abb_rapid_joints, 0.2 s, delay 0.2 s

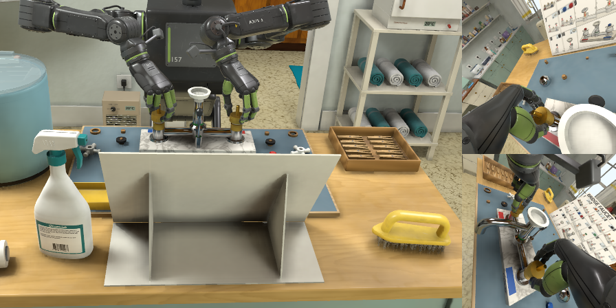R joints 115 44 -101 104 -80 56 -164, 491 -96 110, 0 1 -100, 69 72 0, 31, tips 14 24 124, 24 70 125, 5 70 125, -10 43 56, -22 42 51. L joints 120 22 -105 101 84 -100 119, 492 107 109, 1 0 -100, -70 -72 0, 31, tips 15 -24 124, 24 -69 126, 6 -70 125, -10 -43 56, -22 -42 51. Torso joints 280. Base. Camera 1774 -72 744, -86 11 -50, 9 99 7
T_ROB_R: MoveAbsJ [115.0,43.6,-100.7,104.3,-80.2,56.1,-164.2], vmax, fine, tool0;
T_ROB_R: g_MoveTo 30.9;
T_ROB_R: Set_thumb [14.4,24.1,124.4];
T_ROB_R: Set_index [24.1,70.1,125.3];
T_ROB_R: Set_middle [5.4,69.9,125.1];
T_ROB_R: Set_ring [-9.9,43.2,55.6];
T_ROB_R: Set_little [-21.9,42.2,50.8];
T_ROB_L: MoveAbsJ [119.9,21.6,-105.1,100.5,84.1,-100.4,118.5], vmax, fine, tool0;
T_ROB_L: g_MoveTo 31.0;
T_ROB_L: Set_thumb [14.7,-23.6,124.3];
T_ROB_L: Set_index [23.9,-69.1,125.8];
T_ROB_L: Set_middle [6.5,-70.0,125.1];
T_ROB_L: Set_ring [-10.0,-43.0,55.8];
T_ROB_L: Set_little [-21.8,-42.2,50.9];
Set_torso [280.4];
Set_base [0.0,0.0,0.0];

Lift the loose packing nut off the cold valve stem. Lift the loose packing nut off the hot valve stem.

T_ROB_R: MoveAbsJ [118.7,42.7,-100.5,103.1,-78.8,58.6,-161.4], vmax, fine, tool0;
T_ROB_R: g_MoveTo 15.6;
T_ROB_R: Set_thumb [17.6,54.2,113.9];
T_ROB_R: Set_index [21.9,53.0,120.2];
T_ROB_R: Set_middle [5.4,56.1,119.9];
T_ROB_R: Set_ring [-10.3,42.6,55.8];
T_ROB_R: Set_little [-21.5,42.2,50.7];
T_ROB_L: MoveAbsJ [123.2,24.0,-103.9,101.4,84.6,-97.9,109.6], vmax, fine, tool0;
T_ROB_L: g_MoveTo 15.7;
T_ROB_L: Set_thumb [17.7,-52.2,114.8];
T_ROB_L: Set_index [21.6,-53.1,121.5];
T_ROB_L: Set_middle [6.0,-55.9,120.0];
T_ROB_L: Set_ring [-9.9,-42.6,55.8];
T_ROB_L: Set_little [-21.5,-42.2,50.8];
Set_torso [281.8];
